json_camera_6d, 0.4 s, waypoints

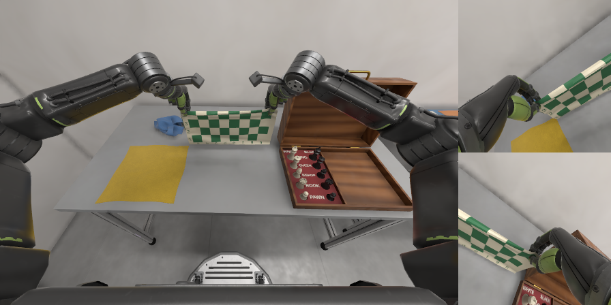R 150 -149 556, 0 58 81, 1 -81 58, 0, tips 16 43 123, 23 54 124, 6 54 124, -10 43 56, -22 42 51. L -161 -147 559, 0 58 81, -1 81 -58, 0, tips 16 -43 122, 23 -55 125, 5 -53 123, -10 -43 56, -22 -42 51. Base. Head 0 49. Camera 531, 0 -66 -75
{"right": {"position": [0.150, -0.149, 0.556], "rotation": [-1.000, -0.009, 0.002, 0.008, -0.814, 0.581], "gripper": 0.000, "thumb": [0.016, 0.043, 0.123], "index": [0.023, 0.054, 0.124], "middle": [0.006, 0.054, 0.124], "ring": [-0.010, 0.043, 0.056], "little": [-0.022, 0.042, 0.051]}, "left": {"position": [-0.161, -0.147, 0.559], "rotation": [1.000, 0.012, -0.008, -0.014, 0.814, -0.581], "gripper": 0.000, "thumb": [0.016, -0.043, 0.122], "index": [0.023, -0.055, 0.125], "middle": [0.005, -0.053, 0.123], "ring": [-0.010, -0.043, 0.056], "little": [-0.022, -0.042, 0.051]}, "base": [0.000, 0.000, 0.000], "head": [-0.001, 0.850]}

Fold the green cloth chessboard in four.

{"right": {"position": [0.151, -0.158, 0.557], "rotation": [-1.000, -0.009, 0.003, 0.009, -0.815, 0.579], "gripper": 0.000, "thumb": [0.017, 0.058, 0.116], "index": [0.022, 0.047, 0.121], "middle": [0.005, 0.047, 0.120], "ring": [-0.010, 0.043, 0.056], "little": [-0.022, 0.042, 0.051]}, "left": {"position": [-0.162, -0.155, 0.559], "rotation": [1.000, 0.012, -0.006, -0.013, 0.815, -0.580], "gripper": 0.000, "thumb": [0.018, -0.057, 0.116], "index": [0.022, -0.047, 0.122], "middle": [0.005, -0.047, 0.120], "ring": [-0.011, -0.043, 0.056], "little": [-0.021, -0.041, 0.051]}, "base": [0.000, 0.000, 0.000], "head": [0.003, 0.850]}
